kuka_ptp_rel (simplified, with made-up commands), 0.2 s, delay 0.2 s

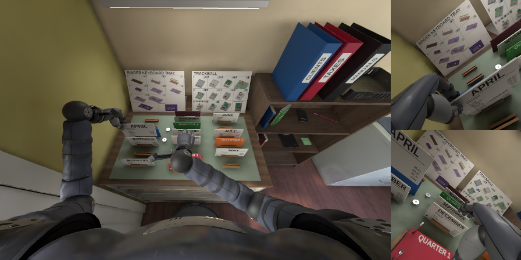R joints 16 2 -61 111 -28 -92 54, 425 59 152, 20 -2 -98, 98 2 20, 96, tips 15 -19 119, 21 113 120, 4 114 121, -13 114 117, -28 111 97. L joints 13 27 10 112 31 -93 2, 509 357 207, -5 -4 -100, -100 1 5, 0, tips 15 -38 124, 22 -53 125, 4 -52 126, -13 -47 122, -28 -49 110. Torso joints 864. Base. Head 0 54. Camera 122 2 716, 58 0 -81, 0 -100 0

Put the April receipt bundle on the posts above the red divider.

R: PTP_REL {A1 1.41, A2 1.94, A3 -2.29, A4 -1.38, A5 -6.02, A6 3.95, A7 4.74}
L: PTP_REL {A1 8.05, A2 -3.70, A3 -6.34, A4 -7.47, A5 -3.32, A6 -2.38, A7 2.53}
